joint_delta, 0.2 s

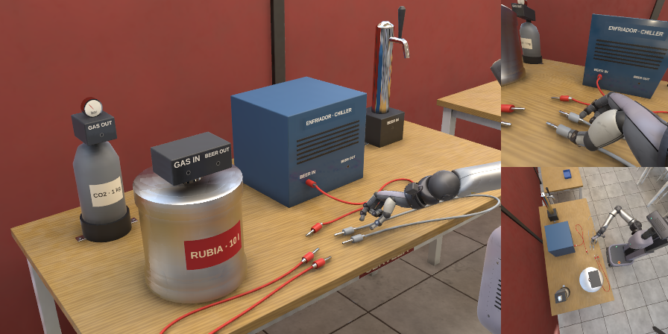R joints 98 59 69 112 52 22 -86, 543 -53 50, 9 67 -74, 99 -2 10, 15, tips 13 20 104, 13 59 105, 5 37 62, -8 34 56. Torso joints 593. Base. Camera -410 746 749, 82 -41 -41, -47 -88 -4

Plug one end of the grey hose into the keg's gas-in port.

R466467507476465483518499t500500500i500500500m500500500r500500500 B500500500
